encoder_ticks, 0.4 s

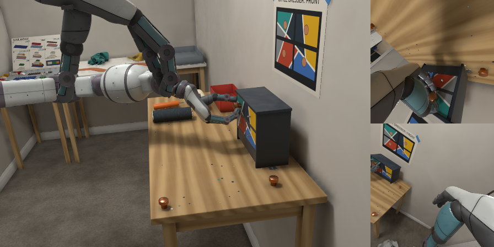R joints 148 57 -72 111 84 -97 52, 687 -250 414, 0 0 -100, 100 0 0, 119, tips 21 -14 152, 30 130 154, 6 130 155. L joints 105 56 -65 90 73 -30 -121, 997 327 154, 100 1 0, -1 73 68, 29, tips 21 -33 154, 33 -83 155, 9 -83 154. Torso joints 275. Base. Camera 749 -716 536, 7 92 -38, 99 -10 -7
3729,2698,1226,3311,3000,942,2642,119,21,-14,152,30,130,154,6,130,155,3239,2686,1306,3075,2880,1701,669,29,21,-33,154,33,-83,155,9,-83,154,275,0,0,2048

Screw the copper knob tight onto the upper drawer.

3729,2698,1226,3311,3000,942,2642,119,21,-14,152,30,130,154,6,130,155,3239,2686,1305,3074,2881,1701,666,17,21,-39,154,33,-77,155,9,-78,154,275,0,0,2048
